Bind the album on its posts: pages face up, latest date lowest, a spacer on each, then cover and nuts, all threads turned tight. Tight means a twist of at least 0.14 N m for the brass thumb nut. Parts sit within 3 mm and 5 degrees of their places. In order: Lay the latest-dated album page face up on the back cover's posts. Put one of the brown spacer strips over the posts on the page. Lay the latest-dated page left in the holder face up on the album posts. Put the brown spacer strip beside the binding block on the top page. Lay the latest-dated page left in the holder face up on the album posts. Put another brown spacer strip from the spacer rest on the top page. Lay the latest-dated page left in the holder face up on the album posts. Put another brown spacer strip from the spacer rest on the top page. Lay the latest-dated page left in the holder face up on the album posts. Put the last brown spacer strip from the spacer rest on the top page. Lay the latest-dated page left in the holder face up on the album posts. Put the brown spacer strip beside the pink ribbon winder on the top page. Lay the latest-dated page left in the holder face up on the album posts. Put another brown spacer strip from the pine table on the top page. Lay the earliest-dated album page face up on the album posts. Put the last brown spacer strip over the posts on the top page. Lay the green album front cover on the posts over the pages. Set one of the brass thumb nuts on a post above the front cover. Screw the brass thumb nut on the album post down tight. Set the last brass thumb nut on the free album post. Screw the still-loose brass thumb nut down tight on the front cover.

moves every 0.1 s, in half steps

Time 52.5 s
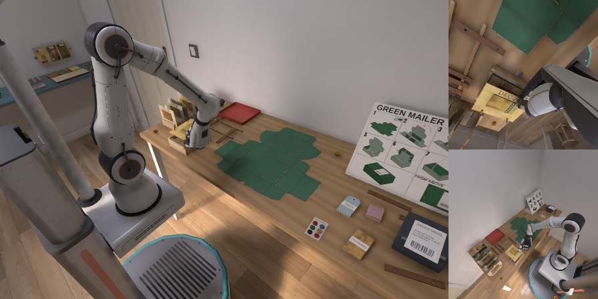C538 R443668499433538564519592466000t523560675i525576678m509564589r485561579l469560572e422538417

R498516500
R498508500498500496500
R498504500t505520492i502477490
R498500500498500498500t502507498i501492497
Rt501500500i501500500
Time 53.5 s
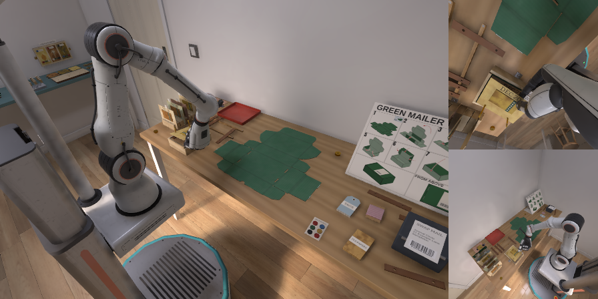C538 R443670499434541563521591464000t522555675i524581678m509564589r485561579l469560572e422538418

Ri500501500
R507498493r501500500l499500500
R514496484
R523488475
R529478470
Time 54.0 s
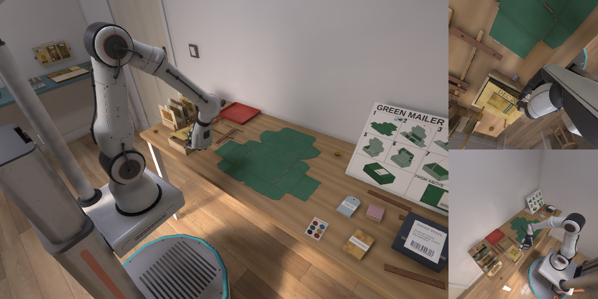C538 R446668495434541563521591464000t522555675i525581678m509564589r486561579l468560572e422538417

R532456468r499500500l501500500
R529440470
R521438477t500499500m500500503r499499502l501500502
R512452486t500498501i499501500m500499507r500499505l502496504
R505472495t500497501m500496508r500498505l502495506
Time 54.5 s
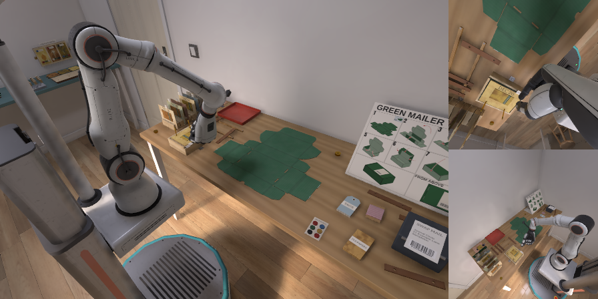C538 R453655489434541563521591464000t522553676i524582678m509563594r486559583l469557575e416536409

Rt499497501m500499509r500498509l501499506
Ri498501500m500501506r500499506l501499504
Rm500501506r500500505
Rt500499500m500500502r500499502l500500502
Rt500492502i499510503m500499501r500499502l500500503
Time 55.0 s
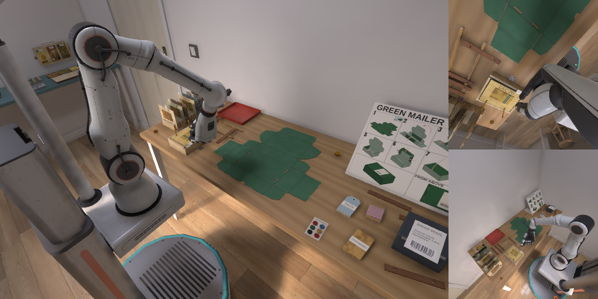C538 R453655490434541563521591464000t521551676i522583678m509562603r486557591l469556581e416536409

Rt499473504i498531504m500500501
Rt500456503i497551501m500500502r500500502l501500502
Rt500445497i499548497m500500502r500500502l501500502
Rt501459495i501535494m500500502
hold
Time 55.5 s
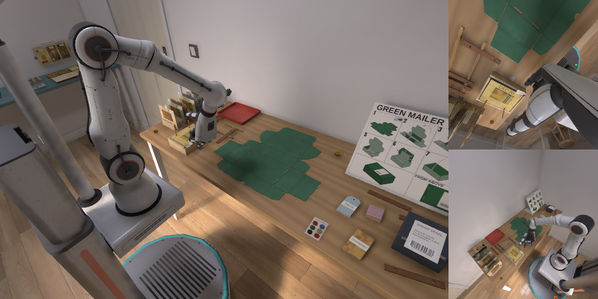C538 R453655490434541563521591464094t521488676i521645677m509562605r486557593l470555585e416536409

Rt500492498
hold
Rt500502501i500498501
R506498503498500496500t500508502i500492502
R513498510493500493500t500512501i500489502
R523498521488498487500t500513500i500489500
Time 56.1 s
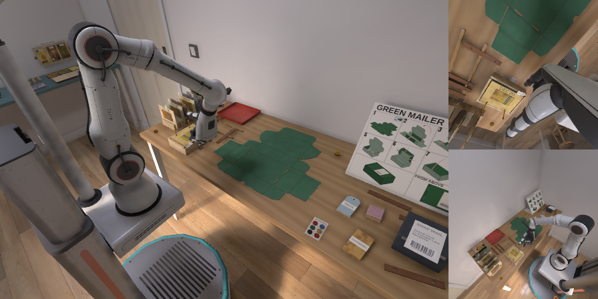C538 R454655491435544562523589462087t521491677i521636680m509562606r486557594l470555585e416536410

R530498529486498484500t500509500i500495498
R534498534483498480500
R537498536481498478500t500503498i500495499
R537500538481498478500t500509500i500489500
R537504538483498476500t500512500i500487500
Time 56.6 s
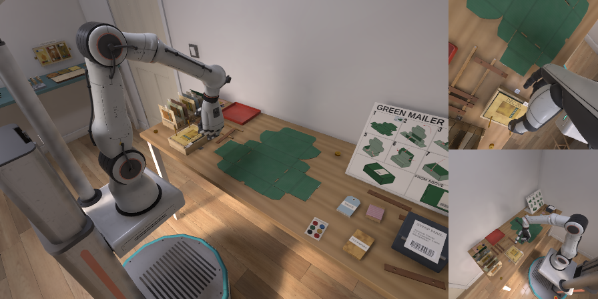C538 R464656499443564551540576449069t522504677i521626678m509562606r486557594l470555585e419537416

R535508536483498476500t500512500i500488500
R535510536483498478500t500510500i500488492
R533512536481498478500t500509498i500488485
R532514534481498478500t500509493i502488480
R530518535483498476500t500510485i502489487
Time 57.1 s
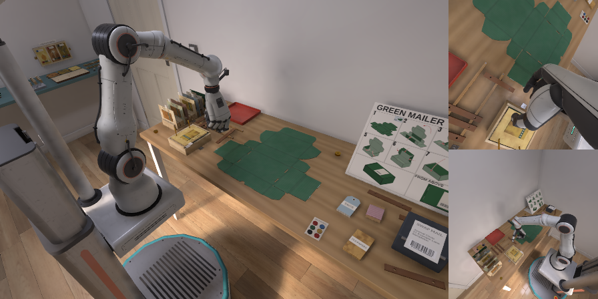C538 R474660509457583537555556438040t522521674i522604663m509562606r486557594l470555585e424541427

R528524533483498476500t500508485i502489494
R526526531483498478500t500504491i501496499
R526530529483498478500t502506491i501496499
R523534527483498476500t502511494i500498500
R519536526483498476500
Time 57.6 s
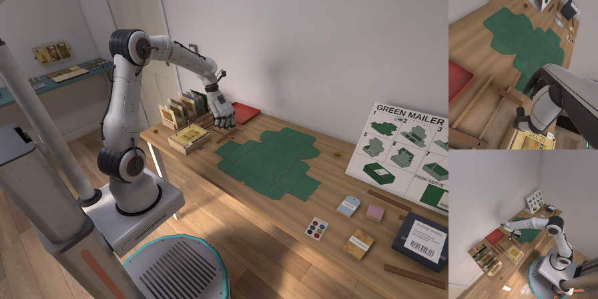C538 R482669517476595521566532432022t524534656i524594656m509562606r486557594l470555585e427548442

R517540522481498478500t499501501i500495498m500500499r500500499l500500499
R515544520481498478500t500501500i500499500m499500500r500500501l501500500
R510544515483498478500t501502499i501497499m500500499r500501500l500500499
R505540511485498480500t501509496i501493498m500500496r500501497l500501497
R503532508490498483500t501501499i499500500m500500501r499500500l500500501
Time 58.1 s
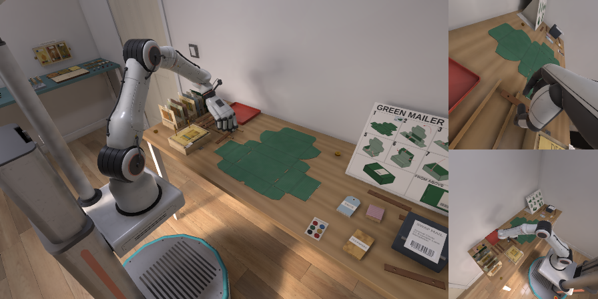C538 R487681521495600504572506431013t524541654i525589655m509562604r486558593l470556583e428558457

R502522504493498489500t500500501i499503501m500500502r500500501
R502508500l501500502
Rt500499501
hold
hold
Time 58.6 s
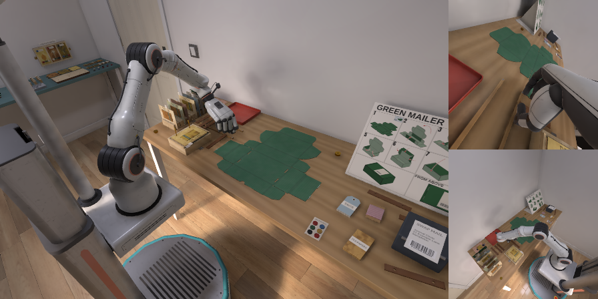C538 R487684522500600500572500431015t524541655i524592656m509562605r486557594l470556585e428561460

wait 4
R494500499502500502500
R484500500504502503500
R478498503505502505500
R474498503507502507500
R474498505507502507500
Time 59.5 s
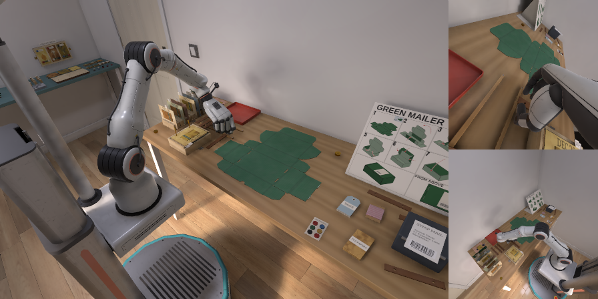C538 R483684523496600504571505430015t524541655i524592656m509562606r486557594l470556585e427559459

R474500503507502507500
R476500503507500507500
R482498502505500505500
R490496501
hold
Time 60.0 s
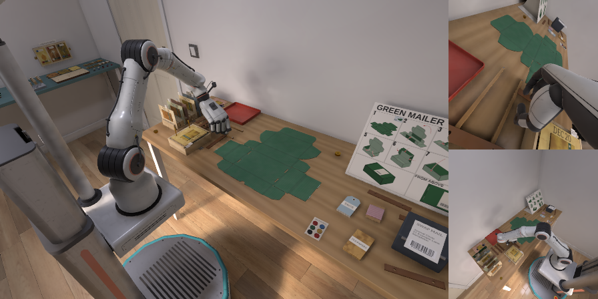C538 R477684525492599508571512430015t524541655i524592656m509562606r486557594l470556585e426558458

hold
hold
R502502498
R500506498
R500510496
R500510496
